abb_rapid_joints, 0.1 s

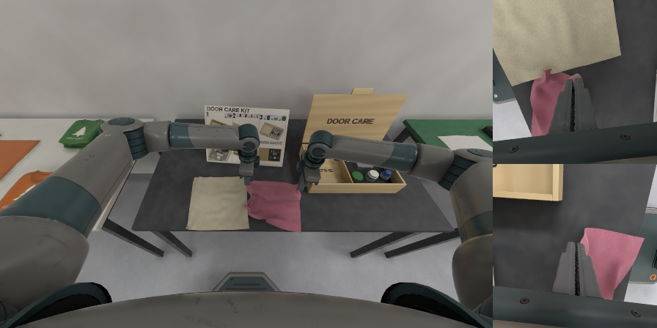R joints 66 47 -89 112 68 -81 -18, 520 -236 112, -1 0 -100, -100 9 1, 2. L joints 73 16 -96 98 72 -82 -10, 538 -5 124, 0 0 -100, 100 -9 0, 2. Torso joints 853. Base. Head 0 52. Camera 131 -1 771, 61 0 -79, 0 -100 0
T_ROB_R: MoveAbsJ [65.6,46.5,-89.0,112.0,68.2,-81.0,-18.0], vmax, fine, tool0;
T_ROB_R: g_MoveTo 2.5;
T_ROB_L: MoveAbsJ [72.7,15.6,-95.9,98.0,71.9,-82.3,-10.5], vmax, fine, tool0;
T_ROB_L: g_MoveTo 2.2;
Set_torso [853.3];
Set_base [0.0,0.0,0.0];
Set_head [0.0,51.9];

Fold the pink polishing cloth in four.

T_ROB_R: MoveAbsJ [66.3,44.1,-88.7,104.4,72.3,-81.1,-24.0], vmax, fine, tool0;
T_ROB_R: g_MoveTo 5.1;
T_ROB_L: MoveAbsJ [72.5,14.0,-94.9,90.7,75.5,-82.1,-16.4], vmax, fine, tool0;
T_ROB_L: g_MoveTo 1.0;
